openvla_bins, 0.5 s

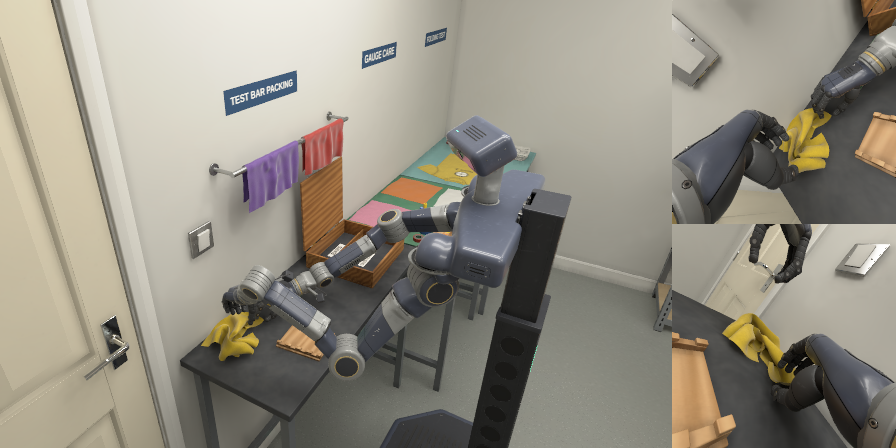R -241 304 1530, -57 81 15, -71 -39 -59, 28, tips 15 25 124, 21 68 126, 4 69 125, -13 69 121, -28 71 109. L -258 260 1337, -7 84 54, 56 48 -67, 40, tips 15 -20 124, 21 -74 125, 4 -74 125, -13 -75 121, -28 -77 110. Base. Camera 1831, 1 -88 -48

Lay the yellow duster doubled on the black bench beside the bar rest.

115 131 124 128 128 128 75 128 128 128 128 128 128 128 128 128 128 128 128 128 128 128 128 128 128 128 128 128 107 128 128 128 128 128 128 128 128 128 128 128 128 128 128 128 128 128 128
